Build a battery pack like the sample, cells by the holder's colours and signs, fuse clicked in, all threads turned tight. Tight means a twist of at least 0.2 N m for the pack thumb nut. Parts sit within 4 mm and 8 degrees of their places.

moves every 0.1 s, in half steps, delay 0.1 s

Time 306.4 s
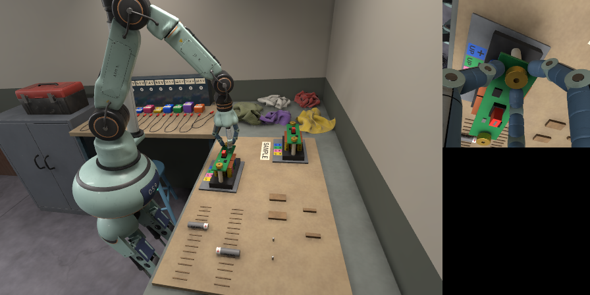C529 R497619469500600500597500476031t500477647i520512647m480512646e437494458

R501500502498382501500
R500500500498380501500
R500500500500382500500
R498500501499382498500
R498500501499380498500
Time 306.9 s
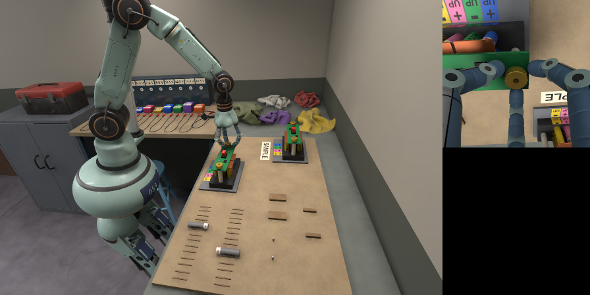C529 R497619469500600500564500577031t500477647i520512647m480512646e437494458

R500500500498382501500
R500500500498380501500
R500500500499380498500
R500500500499382498500
R499500498500380500500
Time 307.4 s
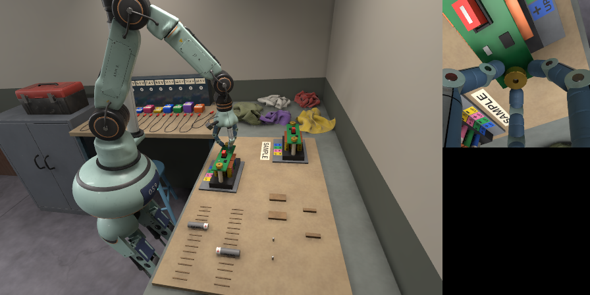C529 R497619469500600500458500591031t500477647i520512647m480512646e436494458

R500500500498382501500t500505500i495497500m503498500
R500500500499382498500
R498500501499388498500t500505500m504498500
R499500498500430500500t500505500i495498500m504498500
R500500500500474500500t500501500i499500500
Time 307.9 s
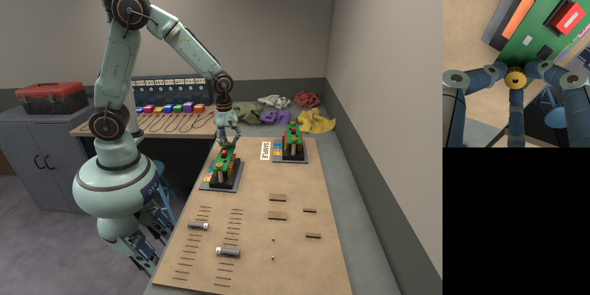C529 R497619469500600500400500507022t500481647i516510647m483510646e436494458

Rt500500499m504498500
Rt500505498i495496497m503498498
R500500500500508500500t500509496i490493495m507495496
R500500500500550500500i490493495
R499500503500596500500
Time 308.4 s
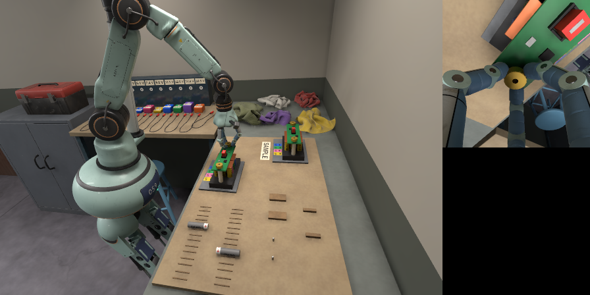C529 R497619469500600500402500520019t500482647i515509647m485509646e436494458

R499500503501616502500t500509497i490494495m507495496
R501500502501620502500t500510496i489493494m508494496
R500500500500618500500t500511495i487493493m509493495
R500500500502620499500t500511495
R500500500502620499500
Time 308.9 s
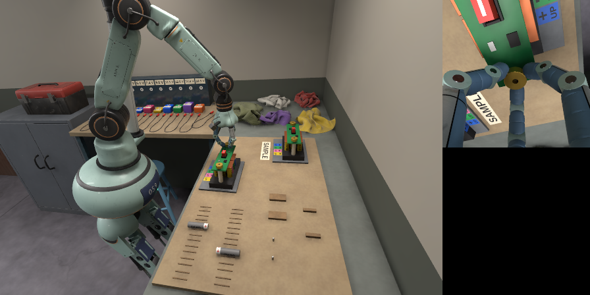C529 R497619469500600500463500593018t500482647i515509646m486509646e436494459

R500500500501620502500
R500500500501618502500i488492493
R500498500501618502500
R500498500502620499500
R500500500502620499500
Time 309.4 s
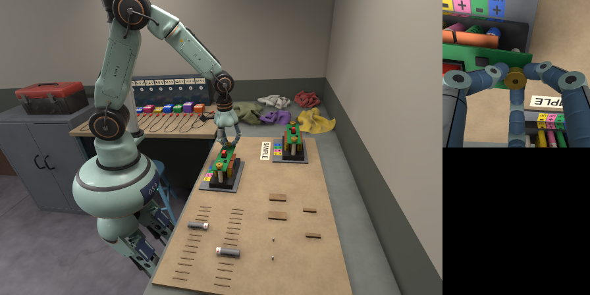C529 R497619469500600500568500574018t500482647i514509646m486510646e437494459

R500500500500620500500
R499500498501620502500
R499500498503620501500
R499500498502618499500m509491494
R499498498500618500500
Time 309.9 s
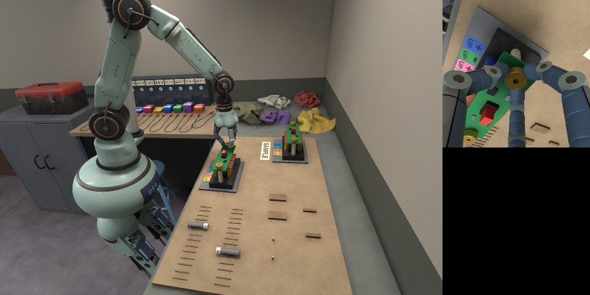C529 R497619469500600500596500471018t500483646i515509647m486510646e437494458

R499498498500620500500
R498500501500618500500
R498500501500618500500
R497498499503620501500
R497498499503620501500
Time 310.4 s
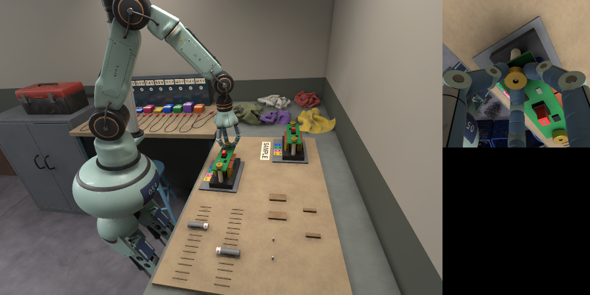C529 R497619469500600500515500401018t500483647i515509647m486510645e437494459

R498500501500618500500i487492493m508491495
R498500501500620500500t500508497i490494495m506493497
R498498501500620500500t500503499i497498499m502498499
R498498501501602502500t500499500i501501500m499501500
R498500501500520500500t500497500i503502500m497502500
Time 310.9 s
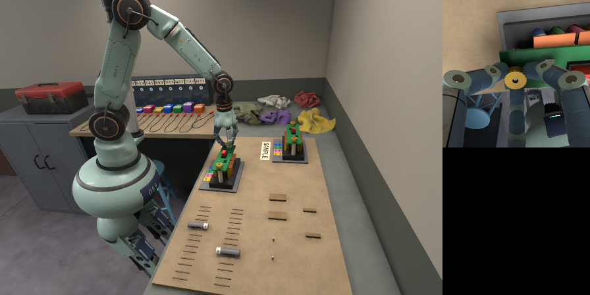C529 R497619469500600500414500448020t500481647i516509647m486510646e436494458

R500500500500432500500t500495500i504503500m495502500
R500498500500390500500m496502500
R502498499499380498500m498501500
R502500499499380498500t500499499m499500500
R500500500498380501500m499500500
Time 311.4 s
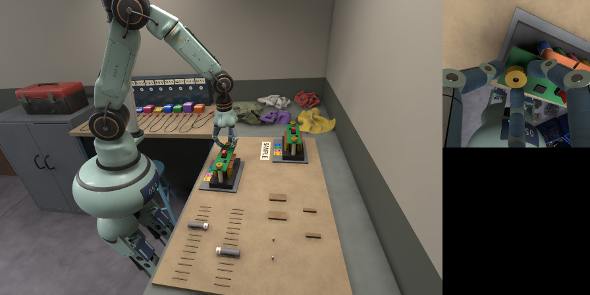C529 R497619469500600500476500403030t500476647i520512647m481512646e436494458

R500500500498380501500m498500501
R503500501500382500500
R500500500500382500500
R500500500500380500500
R501500502500380500500
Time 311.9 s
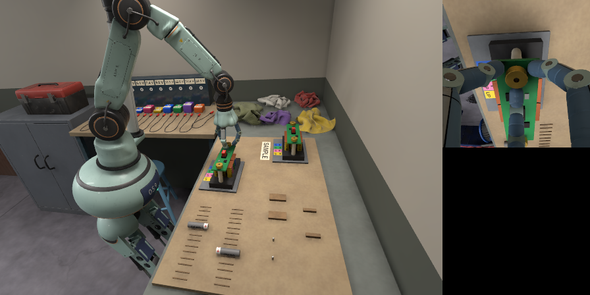C529 R497619469500600500577500436031t500476646i520512647m480512647e437494458

R501500502499380498500
R500500500499380498500
R500500500500382500500
R500500500498382501500
R500500500498382501500
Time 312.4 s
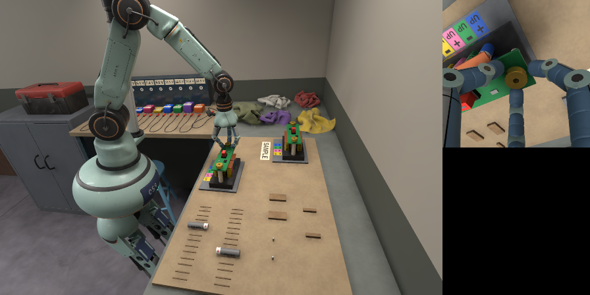C529 R497619469500600500585500552031t500476646i520512647m480512647e437494458

R500500500500382500500
R500500500500380500500
R498500501499382498500
R498500501499382498500
R500500500499380498500
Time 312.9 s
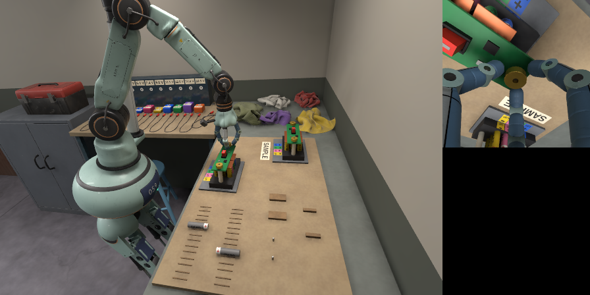C529 R497619469500600500502500600031t500476646i520512647m480512647e436494458

R500500500498380501500
R500500500498382501500
R500500500499382498500t500504500i495497499m504497500
R499502498499380498500
R499502498500390500500t500504501i495497500m505497500
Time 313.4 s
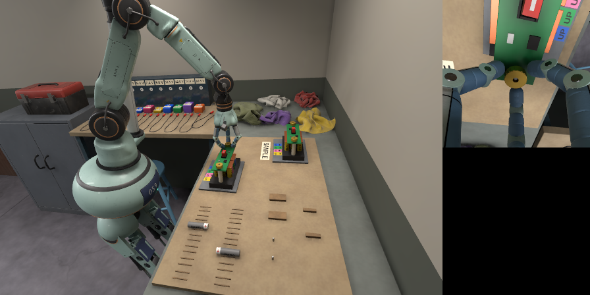C529 R497619469500600500411500546027t500478646i518511647m481511647e436494458

R500502500500430500500t500504500i496497500m505497500
R500502500500474500500t500505500i501500500
Rt500503499i496496498m504498498
Rt500506497i491494495m509496495
R500502500500508500500t500510494i486491492m513493492
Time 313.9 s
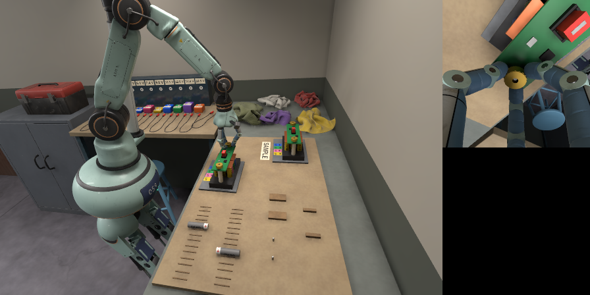C529 R497619469500600500400500504020t500481647i516510647m485509647e437494458

R500500500500546500500t500511494i486491492m514492492
R501500502500588500500t500509496i489492494m511494494
R501500502500606500500i488493494
R500500500500608500500t500510496i486493493m511491494
R500500500500608500500t500512494i484492491m513490492
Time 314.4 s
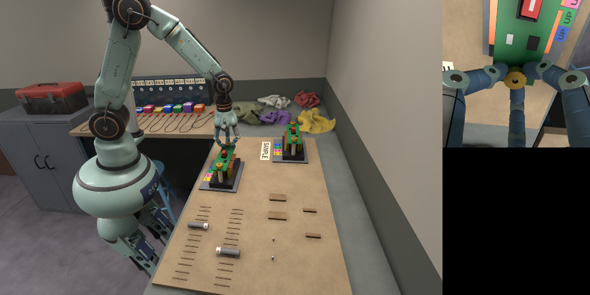C529 R497619469500600500423500563018t500481646i515508646m487509646e437494459

R502500499503610501500t500513494i483491490m514489491
R502500499503610501500
R500500500500608500500
R500500500500610500500
R500500500501610502500
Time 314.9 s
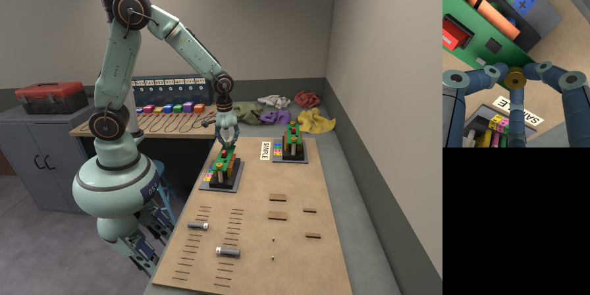C529 R497619469500600500513500599018t500482646i514509646m486509646e437494459

R499500498501610502500
R499500498502610499500
R499500498502608499500
R499500498501604502500
R500500500501592502500
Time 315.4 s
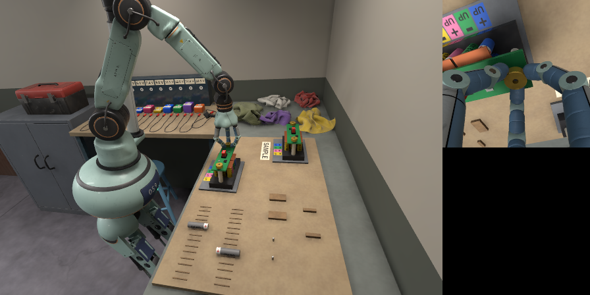C529 R498619469500600500592500539018t500482646i514509646m487509646e437494459

R498500501500578500500
R497500499502570499500t500510495i486492492m511489493
R498500501502568499500t500509496i488492493m509490494
R498500501500570500500t500510495i486491492m511489493
R498500501500570500500t500512495i484490491m512488492
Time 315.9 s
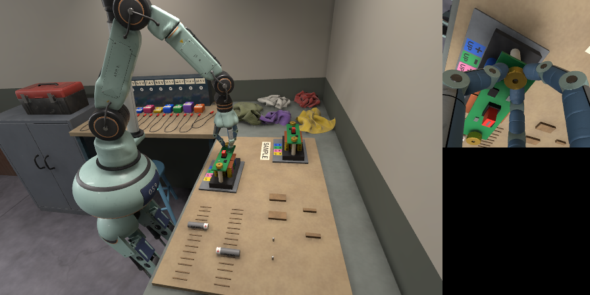C529 R498619469500600500595500469018t500482646i515509646m486509646e437494458

R498500501500568500500t500512494i483490490m513488491
R498500501500568500500
R498500501502568499500
R498500501502568499500
R498500501500570500500
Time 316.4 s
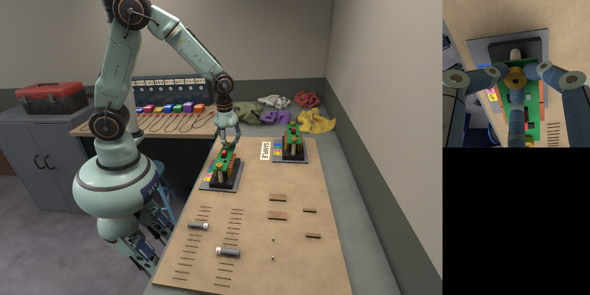C529 R497619469500600500557500418018t500482646i515509646m487509646e437494458

R498500501500570500500
R498500501500568500500
R498500501501570502500
R499500503501570502500
R499500503500568500500i483491490m512487491
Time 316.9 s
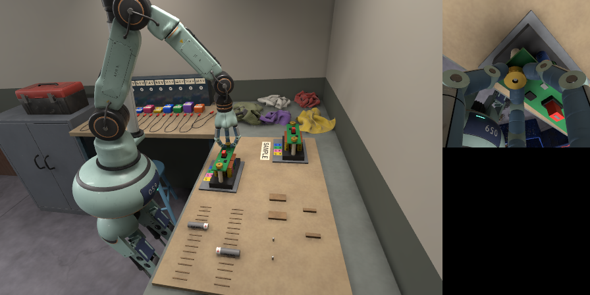C529 R497619469500600500496500400018t500482646i515508646m487509646e437494458

R499500503500568500500
R499500503502568499500
R501498502502570499500
R501498502500570500500
R501500502500568500500
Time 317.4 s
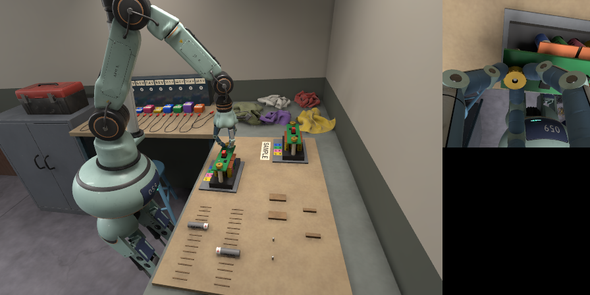C529 R497619469500600500436500423018t500482646i514509646m486508646e437494458

R501500502500564500500
R501498502500540500500
R501498502500514500500t501511495i486492492m509489493
Rt501512494i484491491m511488492
Rt501513494i483491491m512487492
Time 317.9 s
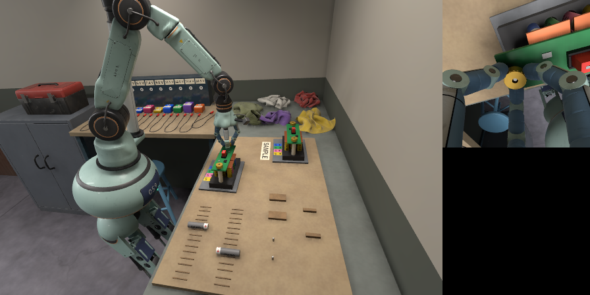C529 R497619469500600500412500452018t500482646i514509646m486508646e437494459

Rt501510495i487493493m509491494
Rt500503499i495498498m503497498
Rt500499500i501500500m499501500
Rt500497500i503501500m497502500
Rt500496500i503501500m497501500
R500500500
Rt500499500
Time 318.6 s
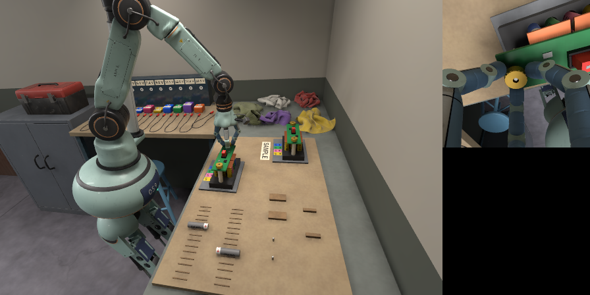C529 R497619469500600500412500452025t500478646i518510646m483510646e437494459

Ri501501500m498501500
R500500500500492500500i502501500m497501500
R500498500500456500500t500499500
R500498500500416500500i502501500
R500498500500396500500m499501501
R502498499500390500500
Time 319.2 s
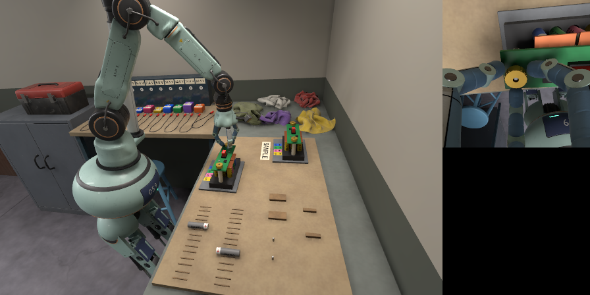C529 R497619469500600500433500426029t500477646i520511646m480511646e436494458

R502500499499388498500
R500500500499390498500
R500500500500390500500
R500500500498388501500
R500500500500388500500
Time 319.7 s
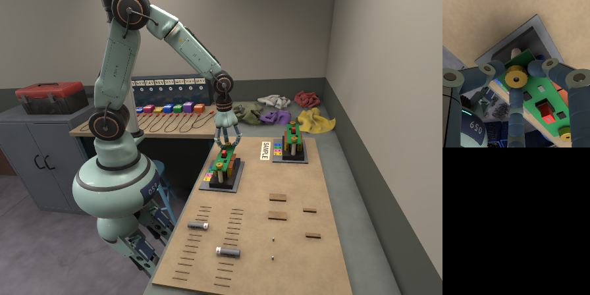C529 R497619469500600500529500404031t500476646i520512646m479512647e436494458

R501500502500390500500t500504501i497498501m505497500
R502502499499390498500
R500504500499398498500t500504500i496498500
R500502500500436500500t500506500i495497500m505497500
Rt500503499i496498498m504498498
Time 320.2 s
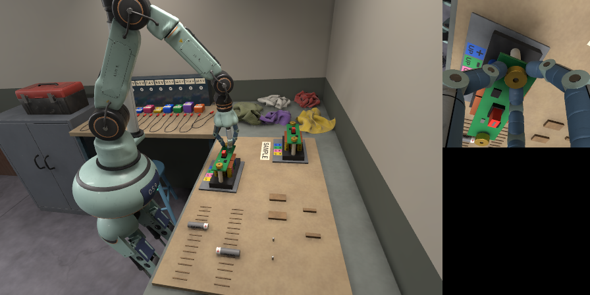C529 R497619469501600500597500475023t500480647i518510647m484509647e437494458

Rt500508497i490494495m510495495
Rt500512493i484491490m517492490
R500500500500500500500t500514493i483490490m518491489
R500500500
R500500500500516500500i484491491m517491490
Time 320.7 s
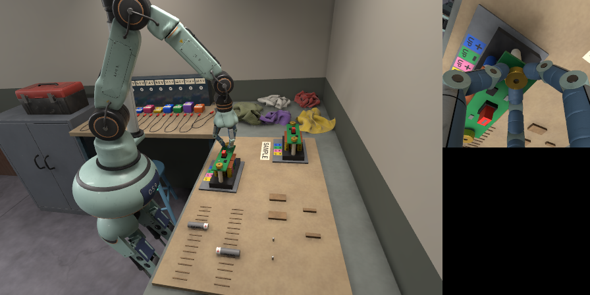C529 R497619469500600500599500485018t500483646i515509646m485508646e437494458

R502500499500544500500t500512494
R503500501500562500500
R501500502500568500500
R500500500500568500500i483493491
R500500500500570500500
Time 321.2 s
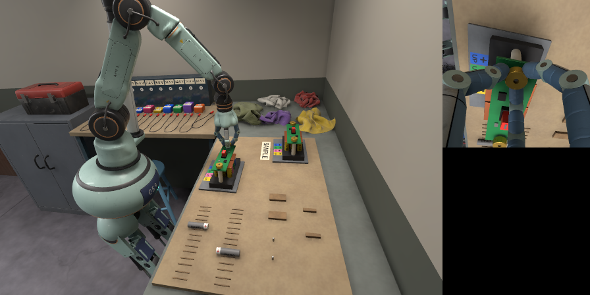C529 R497619469500600500581500442018t500483646i516507646m486508646e437494459

R500500500500568500500
R500500500500568500500
R500500500502568499500i483494491m516489490
R500500500502570499500
R500500500500570500500
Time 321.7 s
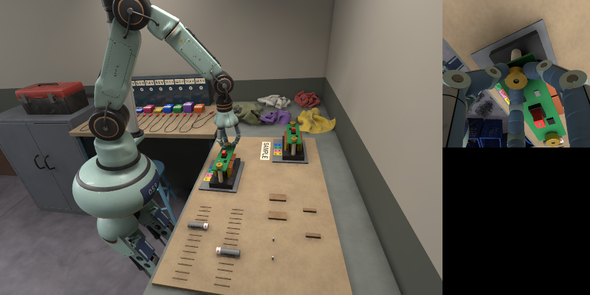C529 R497619469500600500530500405018t500483646i515508646m486508646e437494458

R500500500500568500500
R500500500500568500500
R500500500500570500500
R500500500500568500500
R500500500502568499500
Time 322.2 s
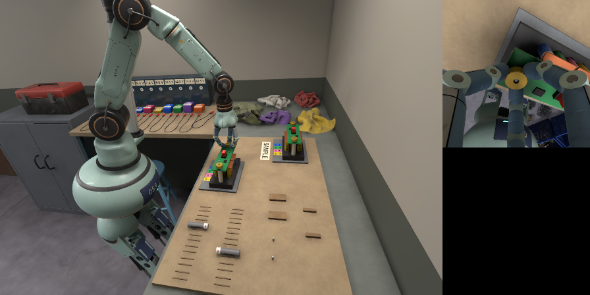C529 R497619469500600499466500406018t500483646i515508646m485508646e437494459

R500500500502568499500
R500500500500570500500
R500500500501568502500
R500500500500568500500
R498500501500554500500
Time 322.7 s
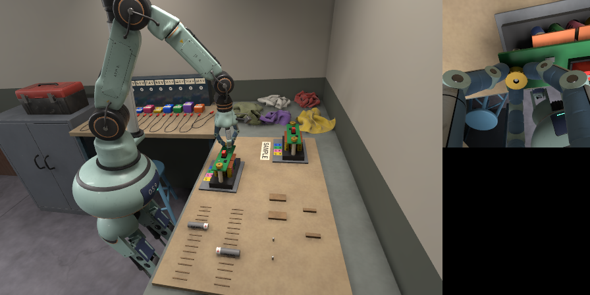C529 R497619469500600500416500446018t500483646i515508646m485508646e437494459

R498500501500526500500
Rt500513494m515489491
hold
hold
Rt500507497i491497496m508494496
Rt500500499i500500501m501500500
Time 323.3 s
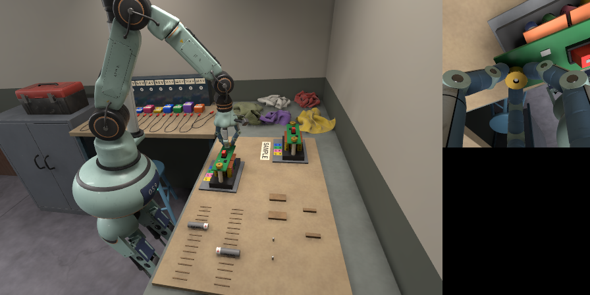C529 R497619469500600500408500461019t500482646i516509646m485508646e437494459

Rt500498500i502501500m498501500
R500500500t500496500i503502500m496502500
Ri503502500m497502500
Ri502502500
hold
Rm499501500
R500500500500476500500
R500498500500434500500
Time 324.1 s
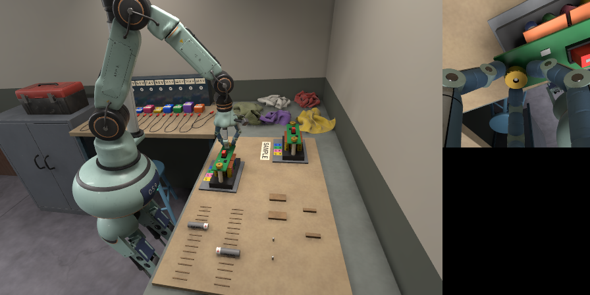C529 R497619469500600500409500459027t500478646i519511646m482510646e437494459

R500496500500402500500
R502498499500392500500t500499500m499501500
R502500499499390498500i501501500m498501500
R500500500499388498500
R500500500500388500500t500499500
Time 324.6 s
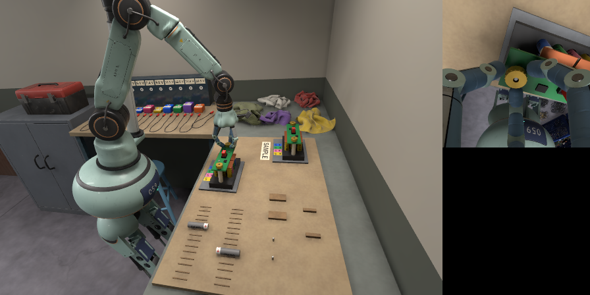C529 R497619469500600500468500405029t500477646i520511646m481511646e437494458

R500500500500390500500
R500500500500390500500
R500500500500388500500
R501500502500388500500
R503500501497388499500
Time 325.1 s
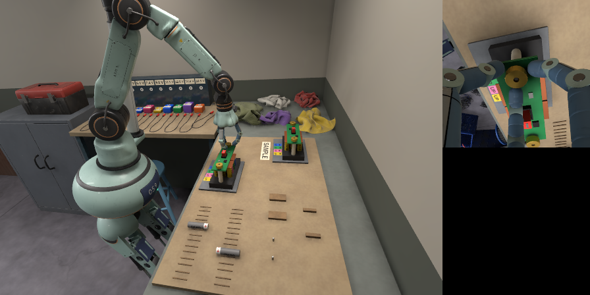C529 R497619469500600500566500424031t500476646i520512646m479511646e437494458

R500500500497388499500
R500500500500388500500
R500500500500390500500
R500500500500390500500
R499500503500390500500
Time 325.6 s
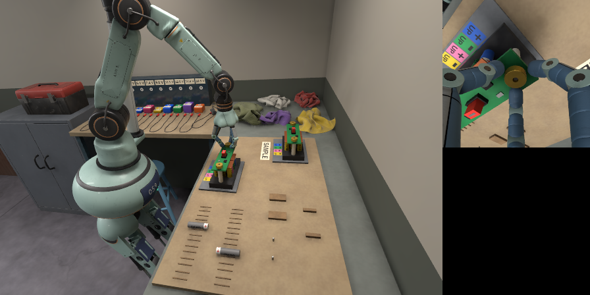C529 R497619469500600500598500519031t500476646i520512646m479511646e437494458

R501500502497388499500
R500500500497388499500
R498500501500390500500
R500500500500388500500
R500500500499388498500
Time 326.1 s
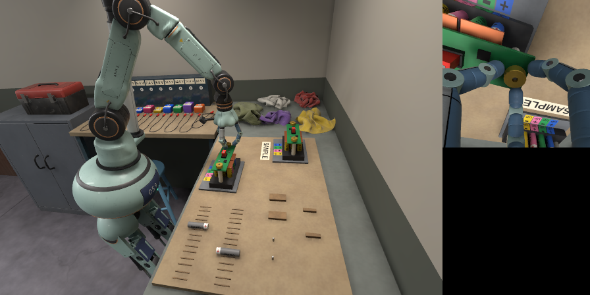C529 R497619469500600500533500594031t500476646i520512646m479511646e437494459

R500500500499388498500
R497500499498390501500
R499500498498388501500
R500500500499390498500
R500500500499388498500t500504500i497498500m504498500
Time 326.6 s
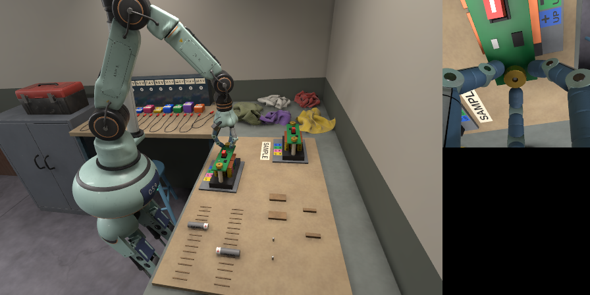C529 R497619469500600500435500576031t500476646i520512646m479511646e437494459

R500502500500390500500
R500502500500414500500t500504500i497498500
R500502500500458500500t500504500i496498500m504498500
Rt500504500
Rt500499500i496498500m504498500
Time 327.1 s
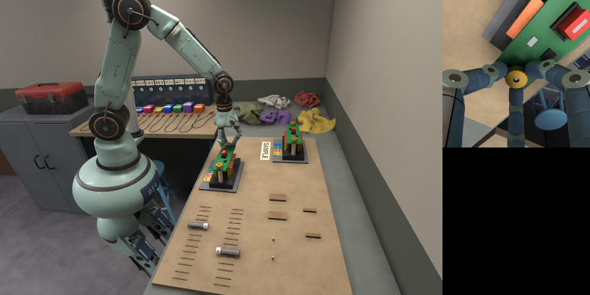C529 R497619469500600500400500504022t500481646i517510646m484509646e437494458

Rt500503498i496498498m503498498
R500500500500516500500t500508496i490494495m510495495
R500500500500544500500t500514494i484491491m516491491
R499500498500562500500t500514494i484491491m516491491
R499500498500568500500m515491491
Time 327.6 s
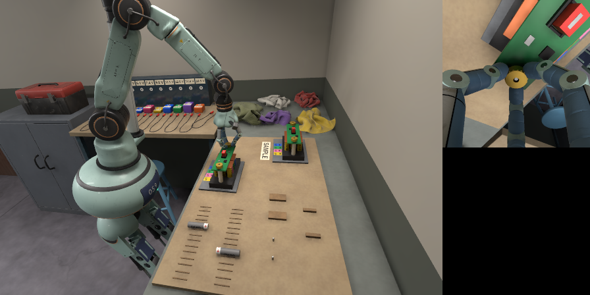C529 R497619469500600500402500519018t500482646i516508646m486508646e437494459

R499500498500570500500
R497500499500570500500
R497500499500568500500
R497500499501568502500
R497500499501570502500
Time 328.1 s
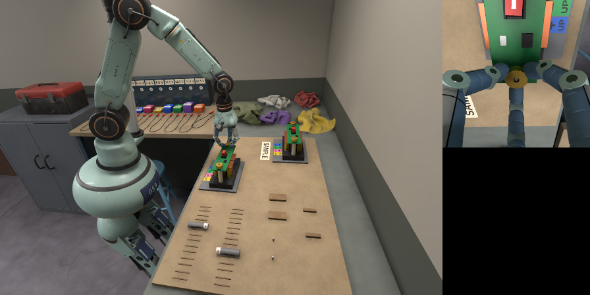C529 R497619469501600500433501575018t500482646i516508646m486508646e437494459

R497500499500570500500
R498500501500568500500i483493490m513490491
R498500501501570502500
R498500501503560501500i482495491m512488492
R500500500502542499500i482498492m511486492
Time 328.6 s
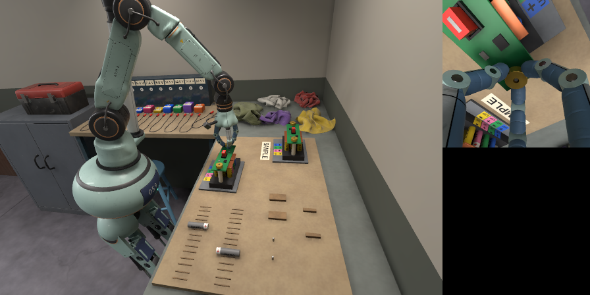C529 R497619469500600500498500600018t500483646i517504645m488511645e437494459

R498500501500528500500
R498498501500522500500i481500491m510483491
R500498500500522500500
R500500500500494500500i481501492m510482491
hold
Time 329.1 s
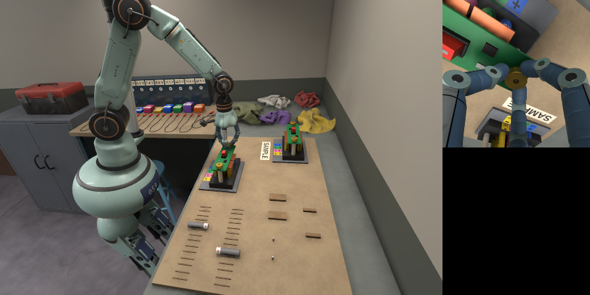C529 R497619469500600500521500598017t500483646i516504645m488512645e437494459

Ri481502492m510482491
hold
Ri481502492m510481491
R503500501500508500500i480501492m511480490
R503500501500520500500
R503500501501530502500t501513493i479502491m511480489
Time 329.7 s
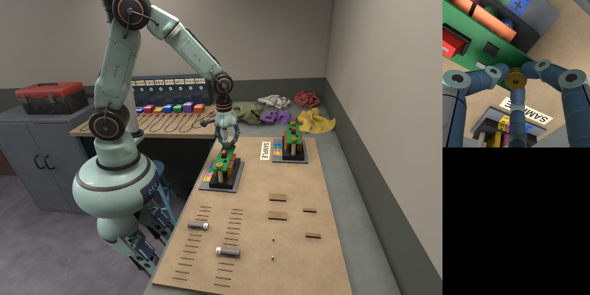C529 R497619469500600500518500598017t500483646i515506645m486510646e437494459

R503500501501534502500
R503500501502532499500
R502500499502532499500
R502500499500528500500
R504500500500520500500t501513494i479504491m511479489
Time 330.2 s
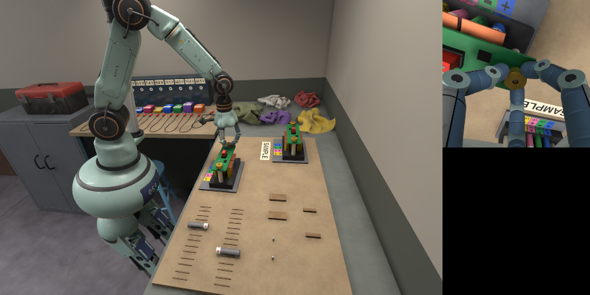C529 R497619469500600500542500591017t500483645i515505645m486510646e437494458

R503498501500514500500
R502498499500512500500
R502500499500498500500
hold
hold
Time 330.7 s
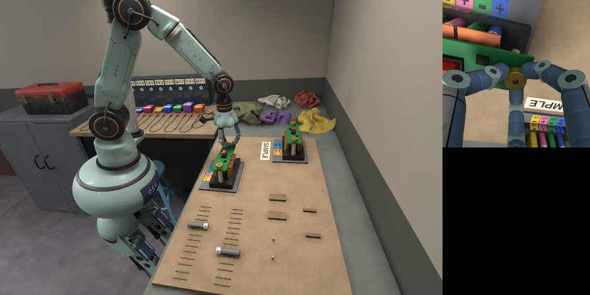C529 R497619469500600500550500587017t500483646i515506645m485509646e437494459

R502500499
hold
Rt500510495i486498493m512489492
Rt500503499i495501498m503495498
Rt500499500i501501500m499500500
Rt500497500i502502500m497501500
Rt500495500i503503500m495501500
Rm496501500
Ri502502500
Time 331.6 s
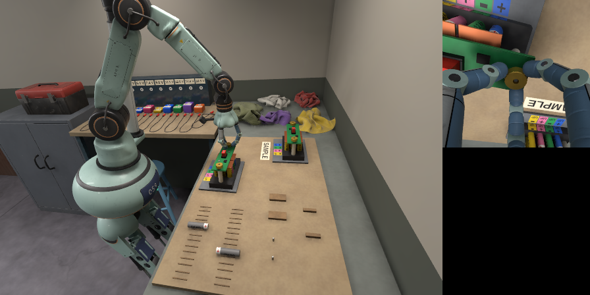C529 R497619469500600500549500587024t500480646i518508646m482510646e437494459

Ri501501500
R500498500t500499500
R500490500
R498476501t500496500i504503500m497502500
R495452503i504504501
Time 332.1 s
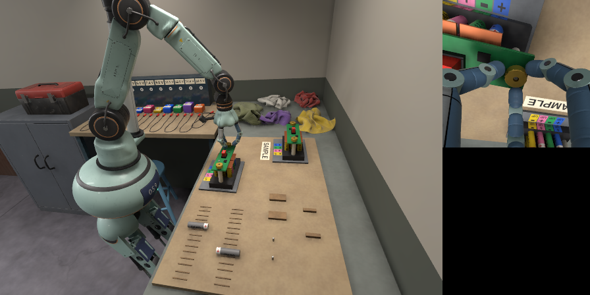C529 R497618469500600500549500587029t500477646i519509646m479511646e436494458

R488430504t500496501i504504501m497503501
R470414506
R453406510
R441416511
R439434512
